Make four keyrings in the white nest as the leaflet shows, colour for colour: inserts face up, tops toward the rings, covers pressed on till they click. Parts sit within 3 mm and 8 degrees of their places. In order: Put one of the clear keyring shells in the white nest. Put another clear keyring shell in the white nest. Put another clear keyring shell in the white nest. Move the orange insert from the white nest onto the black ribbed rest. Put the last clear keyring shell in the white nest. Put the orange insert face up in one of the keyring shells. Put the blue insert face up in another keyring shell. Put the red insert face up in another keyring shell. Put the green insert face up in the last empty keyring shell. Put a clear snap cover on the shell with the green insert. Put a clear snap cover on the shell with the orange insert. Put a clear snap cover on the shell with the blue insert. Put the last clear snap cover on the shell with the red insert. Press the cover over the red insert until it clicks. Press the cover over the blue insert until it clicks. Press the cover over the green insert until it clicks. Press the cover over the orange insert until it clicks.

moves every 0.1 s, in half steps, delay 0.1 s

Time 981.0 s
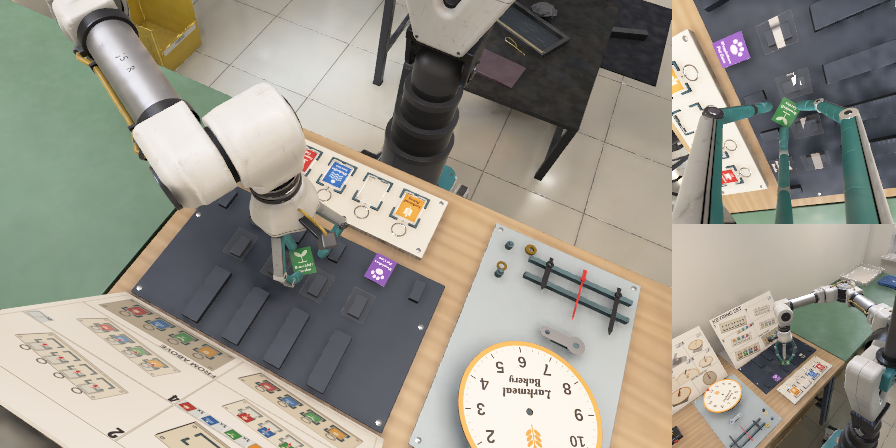C560 R496662329513599503404514476044t500473700i525515701m475514701e429583393

R515494501500502500500m505500499
R518494504500514500500i495499498m506499498
R518494509500530500500i494498498
R518496515500546500500i494498498m506498498
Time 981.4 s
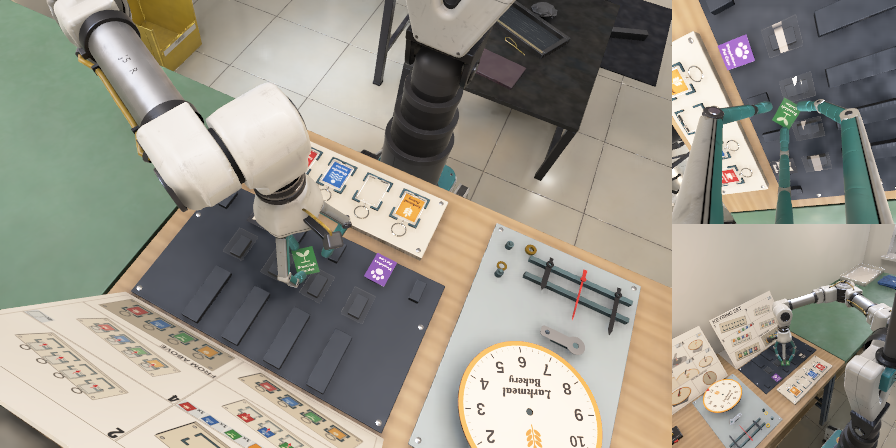C560 R498662329514599503403514479044t500473700i525515701m475516701e429583393

R516496521500556500500i493498498m505496498
R514496526500560500500m504493498
R512494526501554498500i489500497m501490498
R505488515500540500500m502496499
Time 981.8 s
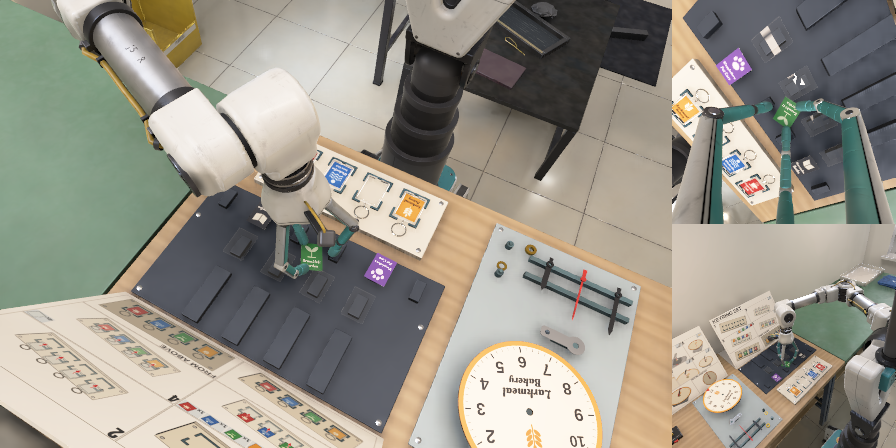C560 R500661331514599499401514509040t500473700i522513699m478514699e427583396

R504482508500522500500i496500499m502497499
R503476503500510500500
R504474501i498500500
R502476501m502500500
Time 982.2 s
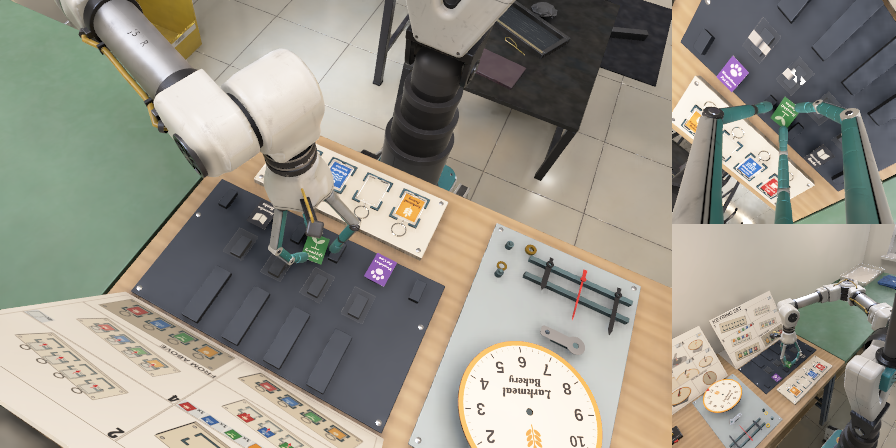C560 R500658333514599497404514522039t500473700i521513699m477512699e427581397

R502482501i498500500
R502488501
R502492501i499500500m502500500
Rm502501500
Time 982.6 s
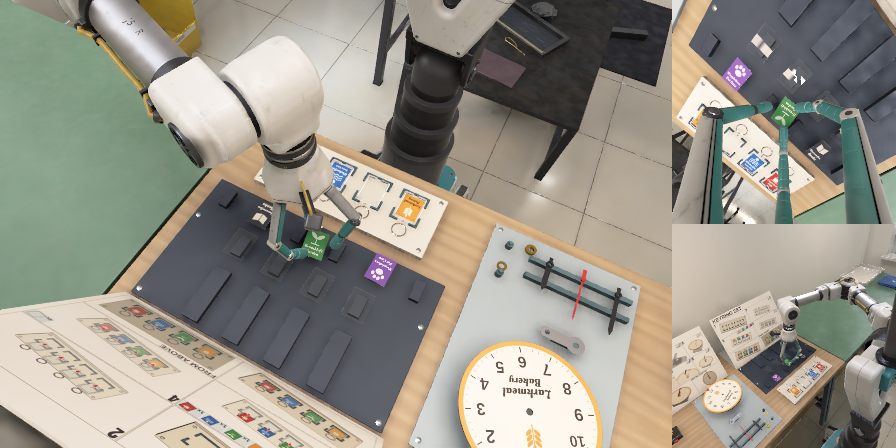C560 R500656333514599497404514522040t500473700i521513699m477512699e427580397

hold
Ri499500500
Ri500501500
Ri501500500m501500500
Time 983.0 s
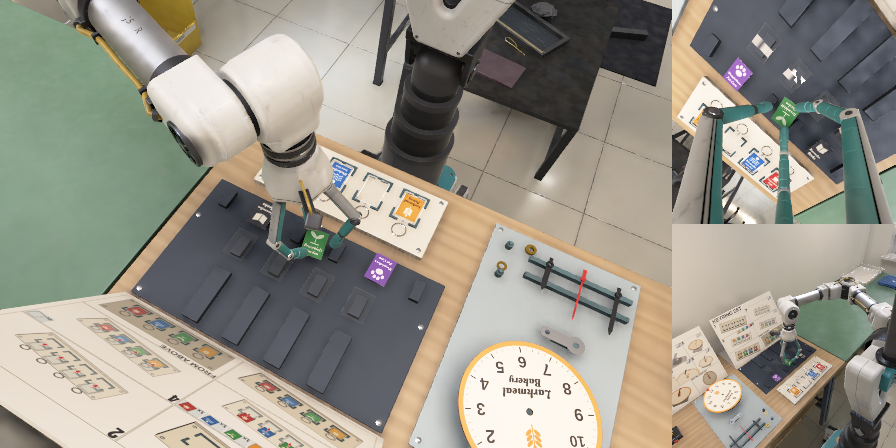C560 R500655333514599497404514522040t500473700i522514699m478513699e427580397

R504498501
R505496504497494501500e499492504
R508492507495488502500
R511488510490474505500m499500500
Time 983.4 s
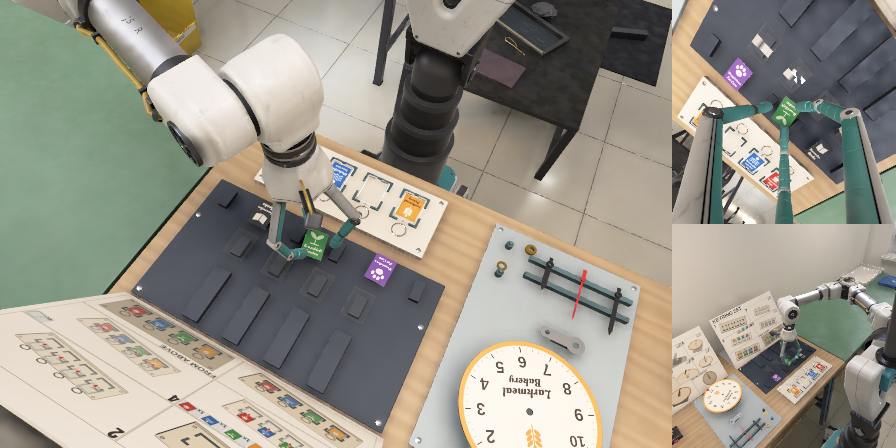C560 R500655333514599496403514521040t500473700i523513699m478513699e427579397

R514488516485462507500
R518488521480448510500
R523488525477438511500
R525490530476426515500
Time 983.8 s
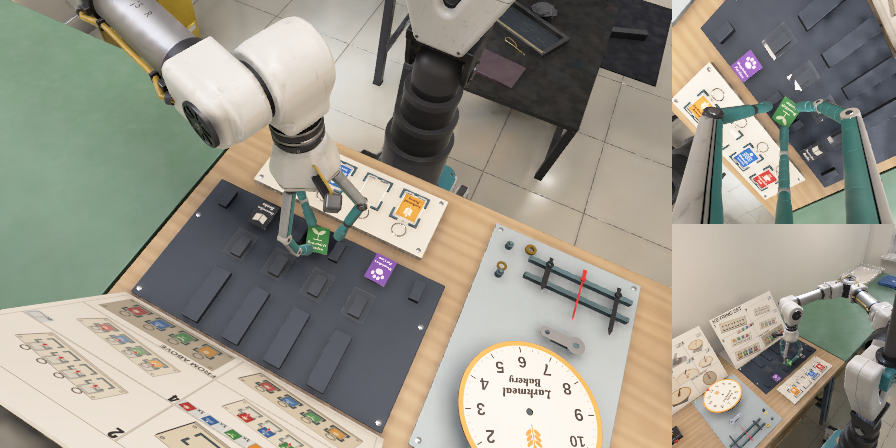C560 R502653335511599490401511498041t500473700i523513699m477513699e426577399

R529490532476420519500m499500500
R528492534479416522500
R531492532483414524500i501500500e501478498
R531494532486412527500
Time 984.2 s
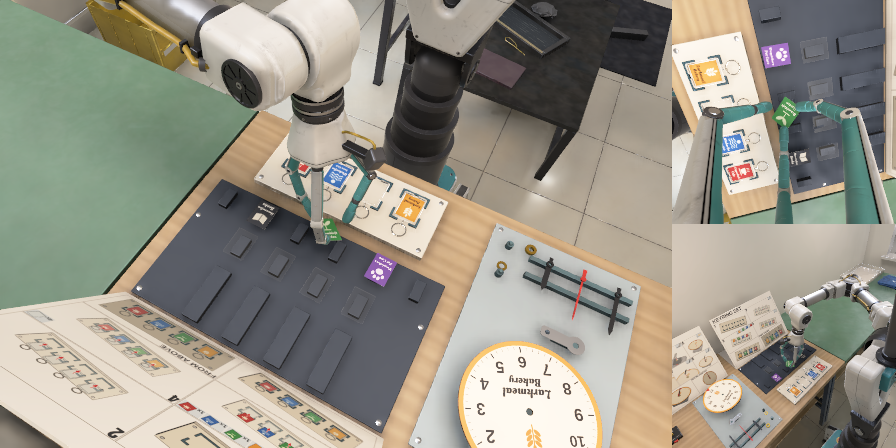C560 R506652339507598481412498453041t500473700i523513699m477513699e426575399

R531494532488412528500
R531496532492412527500
R529496532496412528500
R529498532501412528500
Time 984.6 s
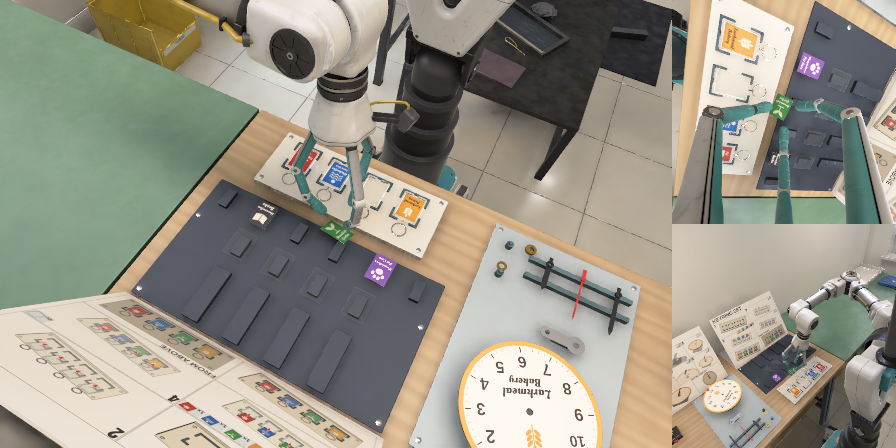C560 R510651344503597477447482417042t500473700i524513699m476513699e428571396

R532498530504412529500
R530498530508414526500e526472469
R532500530512412526500e530476464
R530500530516412525500
